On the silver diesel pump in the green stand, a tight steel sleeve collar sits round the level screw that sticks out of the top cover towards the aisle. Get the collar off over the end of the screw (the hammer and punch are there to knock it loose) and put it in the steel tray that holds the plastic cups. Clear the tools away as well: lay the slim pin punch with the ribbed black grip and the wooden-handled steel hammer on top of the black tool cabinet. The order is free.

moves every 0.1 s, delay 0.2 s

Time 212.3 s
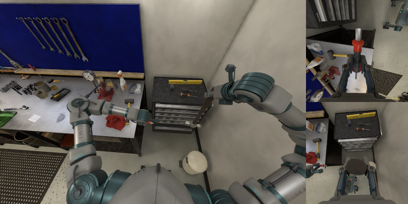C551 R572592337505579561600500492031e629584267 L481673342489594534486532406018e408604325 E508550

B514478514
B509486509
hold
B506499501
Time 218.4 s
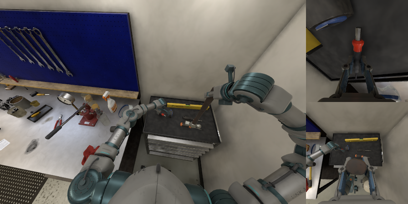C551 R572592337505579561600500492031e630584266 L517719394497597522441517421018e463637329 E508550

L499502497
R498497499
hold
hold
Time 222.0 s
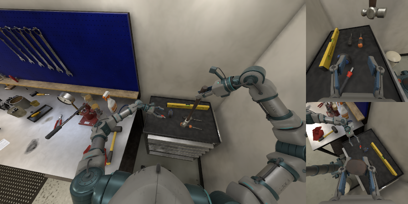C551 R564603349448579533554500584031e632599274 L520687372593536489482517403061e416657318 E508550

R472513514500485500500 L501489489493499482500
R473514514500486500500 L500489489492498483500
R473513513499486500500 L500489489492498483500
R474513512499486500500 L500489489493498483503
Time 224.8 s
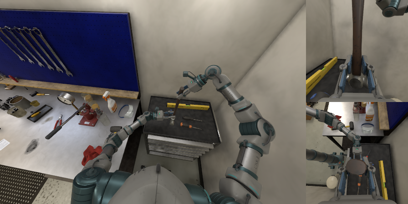C551 R542619363438579503507501600031e614605296 L542675361598479494494500400027e433678307 E508550

hold
hold
hold
hold
hold
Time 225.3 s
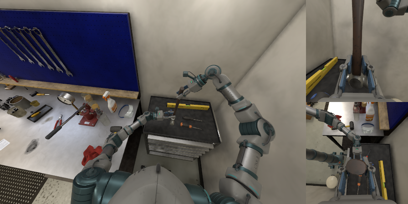C551 R542619363438579503506501600031e614605296 L542675361598479494494500400027e433678307 E508550

L499497497
L499496495
L499496495
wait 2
R498500499502500500536
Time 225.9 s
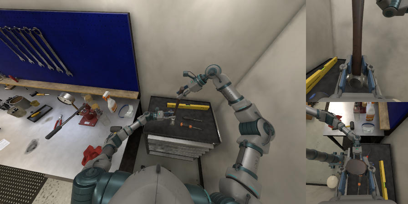C551 R542618363438579502506502600031e614605297 L542675360598479495494499400027e432678307 E508550

hold
hold
L499494499
R499499498500500499500
hold
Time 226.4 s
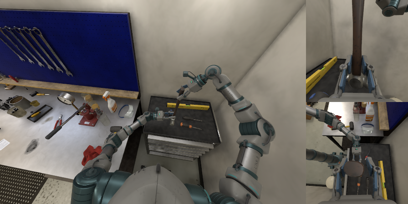C551 R542619363438579503506501600061e614605296 L542675360598480494494500400027e432678307 E508550

R499498498
R504490497
R512481497
R520474492500503500500 L492497498
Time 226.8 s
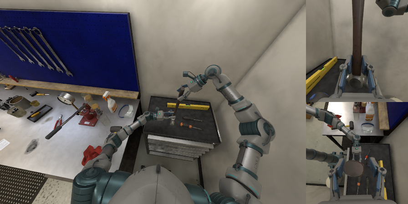C551 R542619363439579503506501600067e614605296 L542675360598480494494500400027e432678307 E508550

R526473486499508500497 L483499499
R523483480498513499500 L474500500
R516496476498516498494 L468500500
R512504474497518498500 L465503501501500503500
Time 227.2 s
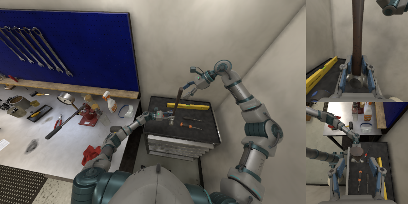C551 R551610360439579506512501599067e617602292 L539676360598480494494500400027e430678306 E508550

R511506474497519499500 L465507501502501507500
R511506475497519499500 L475509501504501511500
R512506475496518499496 L488510500505501514500
R513506474496518499500 L496509500505501515500
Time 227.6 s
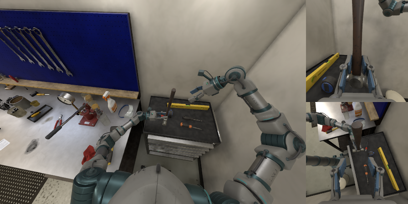C551 R558610351444581519538504593061e628602280 L525678362599486493493501400027e419676305 E508550

R513506474497518499500e514499473 L496509500505500516500
R513505474497518499497 L496509499506500516500
R512505473497518498495 L495509499506501515500
R512506474497518498500 L495509500505501515500
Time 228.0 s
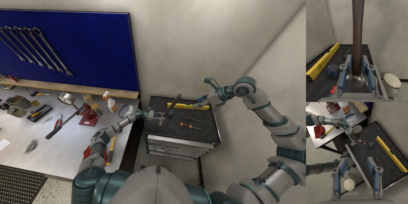C551 R564613341452582530562507578057e636603268 L523684362599509492491507401027e413669309 E508550

R512506475497519499500 L494509500505500516500
R512506474496519499500 L494509500505500516500
R512506474496518499496 L494509500505501516500
R510505477497515499500 L495509500505501516500
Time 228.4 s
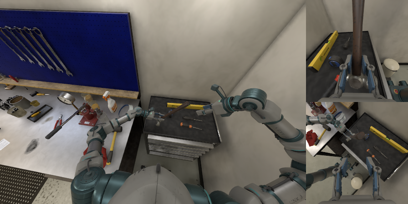C551 R570616330464584539581508558052e641603256 L521689362594533493488512401027e410659314 E508550

R508503482498512499500 L495508500506501515500
R504501489498508499500 L494508500505501515500
R500499495499503499500 L494509500505501516500e508476513
R498499498 L494508500505500516500
